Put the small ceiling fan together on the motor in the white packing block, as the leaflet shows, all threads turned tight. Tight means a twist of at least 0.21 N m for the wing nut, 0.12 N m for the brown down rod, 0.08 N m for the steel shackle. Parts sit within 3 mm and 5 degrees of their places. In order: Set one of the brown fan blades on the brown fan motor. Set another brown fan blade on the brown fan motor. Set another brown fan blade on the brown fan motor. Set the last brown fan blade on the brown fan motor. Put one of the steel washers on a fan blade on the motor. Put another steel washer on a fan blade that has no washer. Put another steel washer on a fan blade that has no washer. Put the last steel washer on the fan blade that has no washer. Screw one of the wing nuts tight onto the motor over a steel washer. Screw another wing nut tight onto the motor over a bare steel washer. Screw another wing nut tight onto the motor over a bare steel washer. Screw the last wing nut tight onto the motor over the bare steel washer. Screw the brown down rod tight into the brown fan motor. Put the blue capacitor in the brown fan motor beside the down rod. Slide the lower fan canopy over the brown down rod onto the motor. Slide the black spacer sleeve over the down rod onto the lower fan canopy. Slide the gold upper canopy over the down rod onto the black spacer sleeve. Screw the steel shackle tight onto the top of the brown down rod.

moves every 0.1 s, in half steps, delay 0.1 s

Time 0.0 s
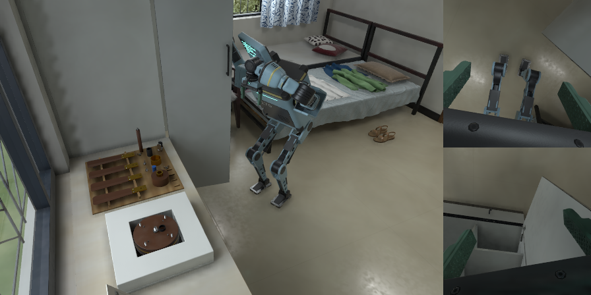C535 R499695734500600500570500428110e505659809 L542707656499600500430499571110e604678618

hold
R500496500 L500496500e494504498
R502484501e506484502 L502484501e483512494
R502470501e508470503 L501470503e479510495
R502458501e510460501 L501458503e477498498
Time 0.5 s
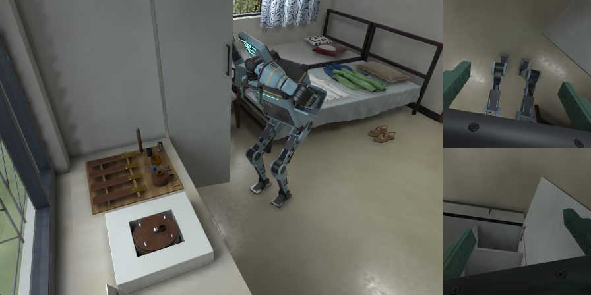C535 R499693734499600499570500428110e506657809 L542704656499600500430499571110e602679617

R500450500e511456500 L500448500499500502500e480488503
R500454500499500502500e508458501 L500454500e488482504
R500458500e506460502 L500458500e494470506
R500460500e506458500 L500460500e500462506
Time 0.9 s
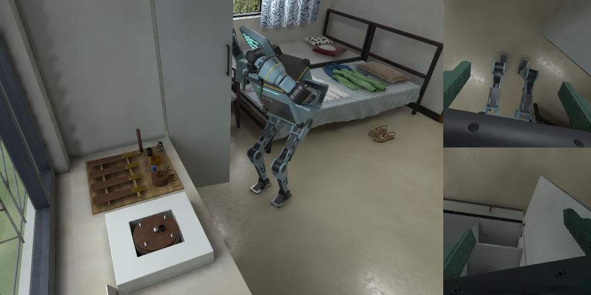C535 R499682734499600499570500428110e508648809 L542694656498600500430499571110e598677618

R500460500e506458500 L500460500e502460507
R500460500e506460502 L500462500e502460505
R500462500e504460501 L500462500e502460505
R500462500e504458501 L500462500e504458506
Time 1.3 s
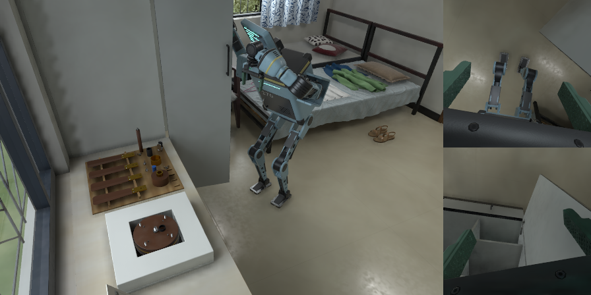C535 R499673734499600499570500429110e509639809 L542685656498600500430499571110e599669619

R500458500e506456500 L498458499e504456508
R498458499e504456499 L498458499e502458507
R498466499e502458501 L500466500e502464505
R498478499501500498500e500462500 L498480499e504470501
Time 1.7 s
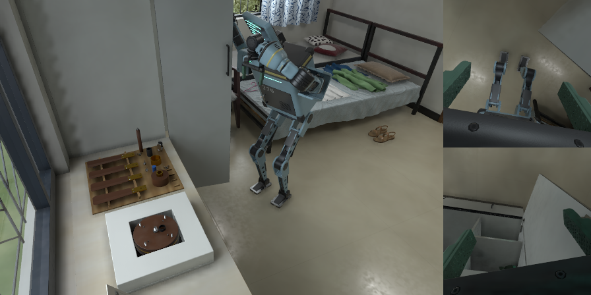C535 R499664734499600499570500428110e510630809 L542676656498600500430499571110e599659620

R499492497 L499494497501500498500
hold
hold
hold
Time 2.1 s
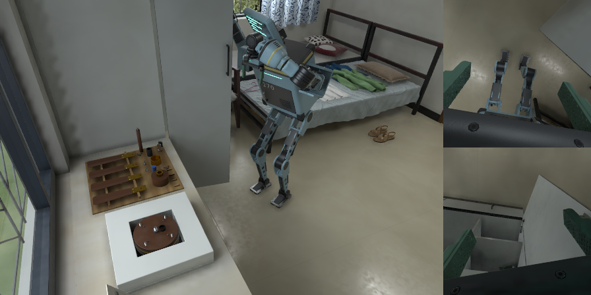C535 R499663734500600500570500428110e510625809 L542675656499600500430499571110e600656620

hold
E501500
E514502
E539505
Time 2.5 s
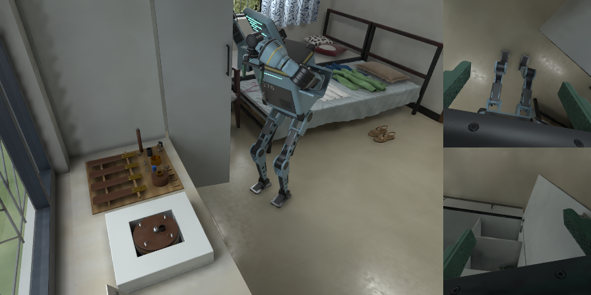C535 R499663734500600499570500428110e510625809 L542674656499600500430499571110e600656620

E572510
L500500500 E604514
E628518
E642519
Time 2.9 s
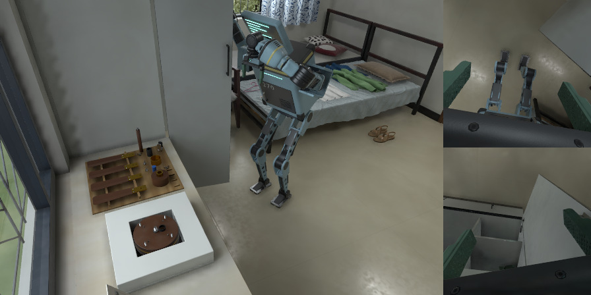C535 R499663734500600499570500428110e510625809 L542674656499600500430499571110e600656620

E643519
E632518
E609515
E577511
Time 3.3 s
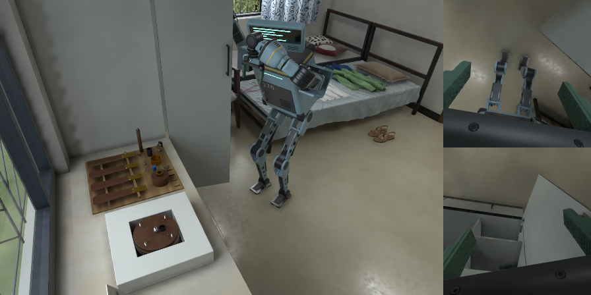C535 R499663734500600499570500428110e510625809 L542674656499600500430499571110e600656620

hold
hold
hold
hold
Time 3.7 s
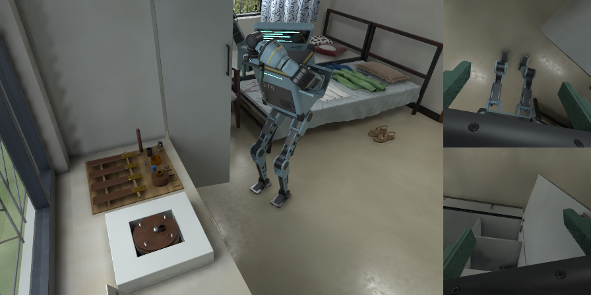C535 R499663734500600499570500428110e510625809 L542674656499600500430499571110e600656620

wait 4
B500502499
B500506497
B500510494
B500513493
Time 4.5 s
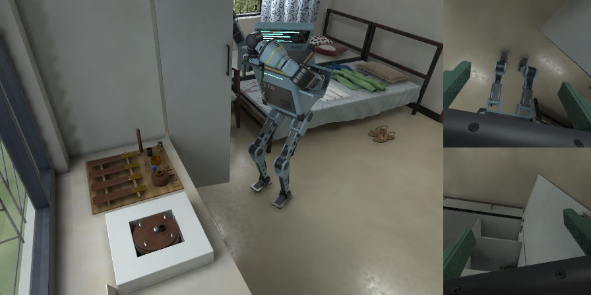C535 R499663734500600499570500428110e511625809 L542674656499600500430499572110e600656620

B500516491
R500500500 B500518489
B500521488
B500524487
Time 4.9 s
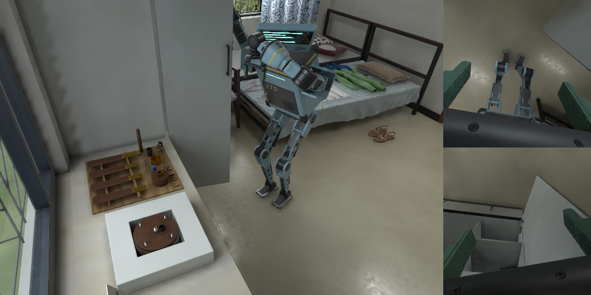C535 R504663732500600499568500426110e518625807 L544674653499600500432499573110e601656615

B501527485
B501529483
B501531482
B500533481
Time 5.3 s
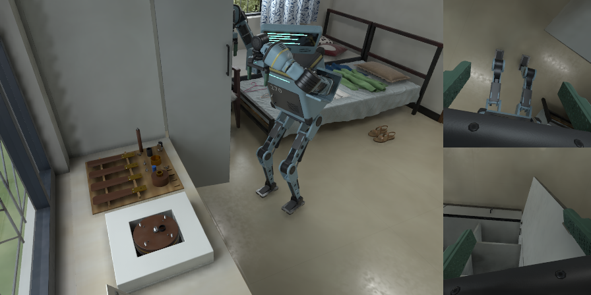C535 R511663728499600499564500423110e528625802 L548674647499600500436499576110e603656607

B500535480
B501536479
B501537479
B501538478
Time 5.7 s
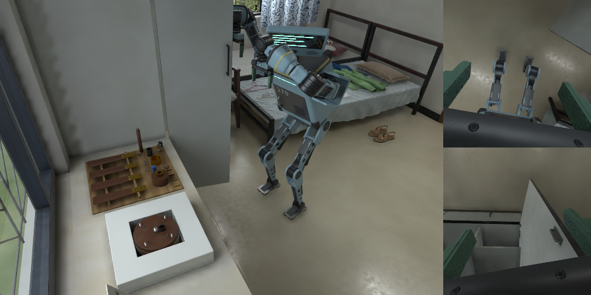C535 R521663723499600499559500420110e542625796 L553674640499600500440499580110e606656596

B501538478
B501538478
B500539478
B500539478
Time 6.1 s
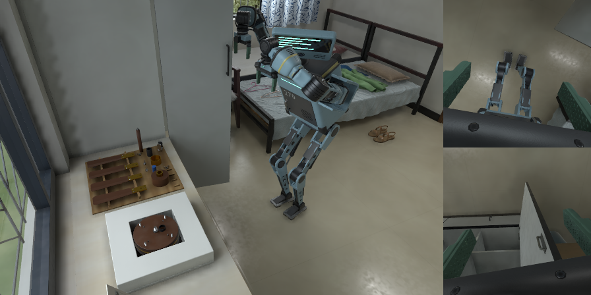C535 R531663716499600499554500416110e558625788 L557674631499600500446499584110e607656584

B501538479
B501536479
B501535480
B501534481
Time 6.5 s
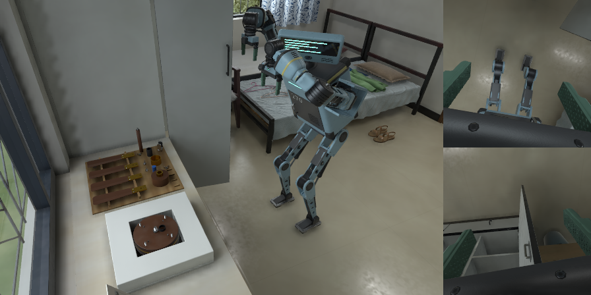C535 R541663709499600500548500412110e572625778 L562674622499600500451499587110e608656572

B500532481
B500530482
B500528484
B501526486
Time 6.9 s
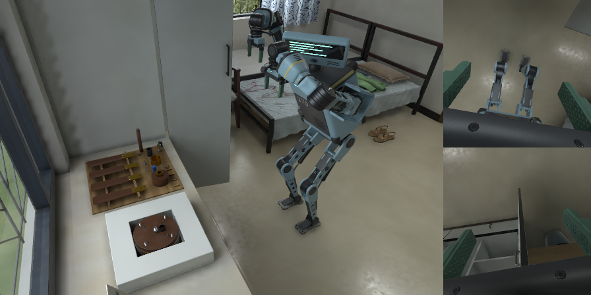C535 R549663702499600500543500410110e584625770 L565674615499600500457499590110e608656562

L498500501 B501523487
B500520488
B500517490
B500514492
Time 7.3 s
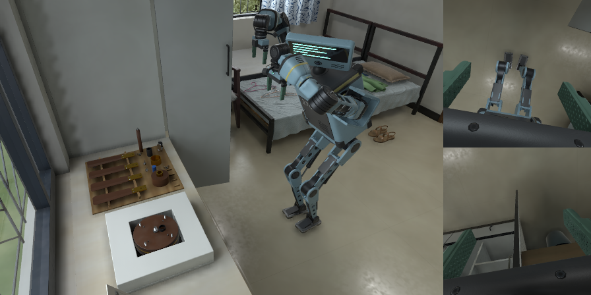C535 R554663697499600500539500408110e592625763 L566674609499600501460499592110e608656555

B500511494
B500508496
B500505497
hold
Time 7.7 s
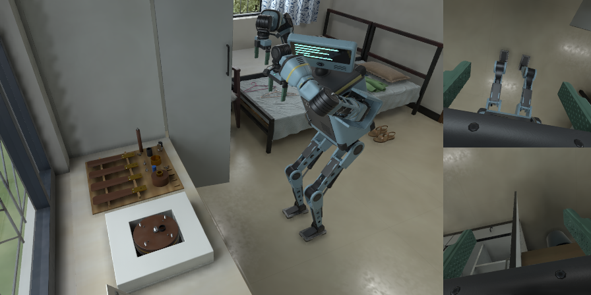C535 R557663694499600500537500407110e596625760 L567674606499600501462499593110e608656551

B503503500
B508507501
B512512500
B516517500
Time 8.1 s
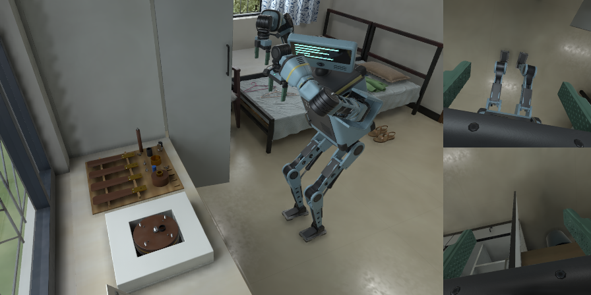C535 R557663693499600499537500407110e596625758 L567674605499600500462500593110e607656549

B520521500
B524524500
B527527500
B529530500
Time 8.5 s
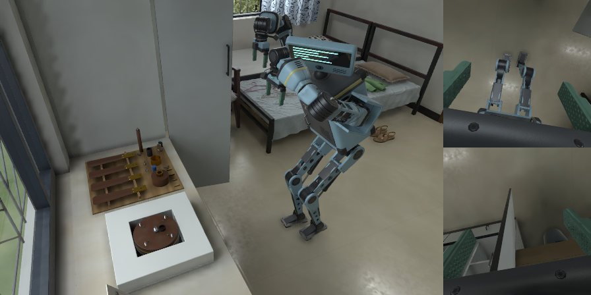C535 R552663681499600499537500407110e591625747 L562674593499600500462499593110e602656538

B531533500
B534535500
B536536500
B536537500
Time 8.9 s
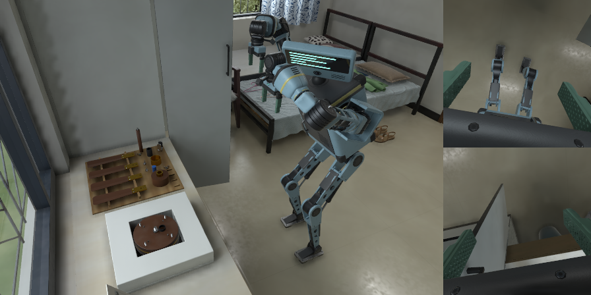C535 R545663663499600499537500407110e584625728 L555674575499600500462499593110e595656519

B536538500
B536537500
B535536500
B534535500
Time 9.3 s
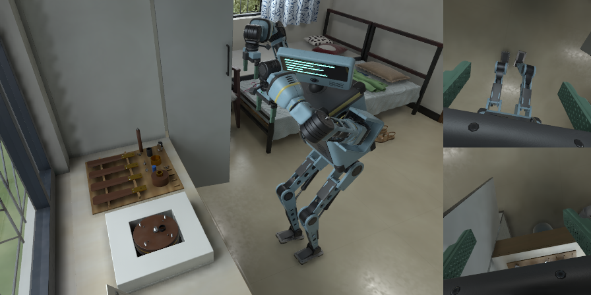C535 R536663641499600500537500407110e575625707 L546674553499600501462499593110e586656498

B533533500
B531531500
B527528500
B524525500
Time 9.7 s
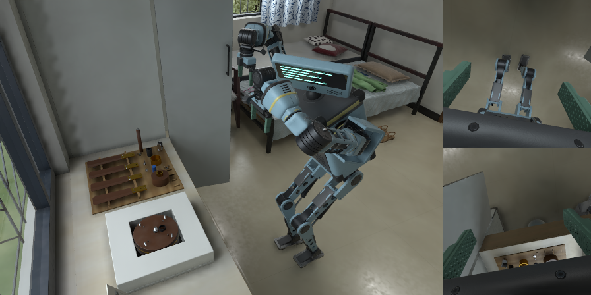C535 R528663622499600500537500407110e567625688 L538674534499600501462499593110e578656479

B521521500
B517518500
B513514500
B509509500
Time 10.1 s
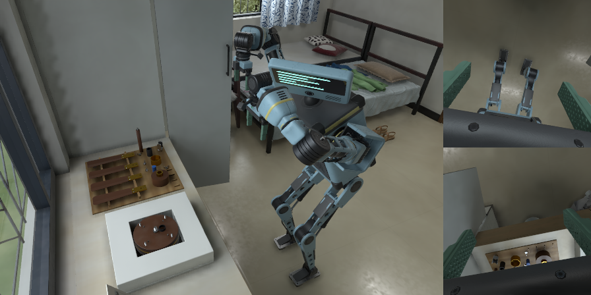C535 R523663609499600500537500407110e562625675 L533674521499600501462499593110e573656466

B505505500
B504502500
B508501500
B515501500
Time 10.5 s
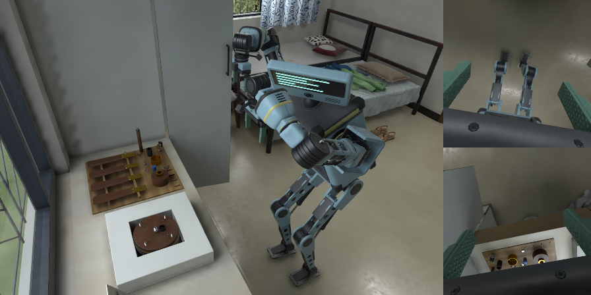C535 R521663606499600500537500407110e560625671 L531674518499600501462499593110e571656463

B524503500
B533504500
B541505500
B547505501
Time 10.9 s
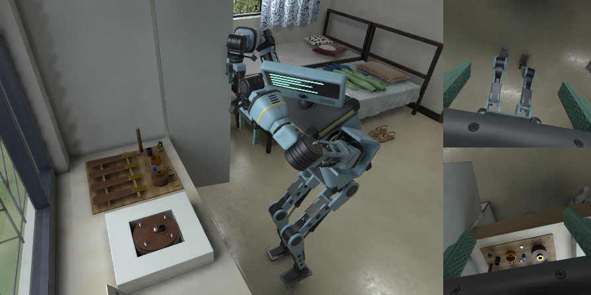C535 R513662602499600499537500407110e552625667 L523674514499600500462499593110e563656458

B553506501
B558507500
B562507500
B565508500
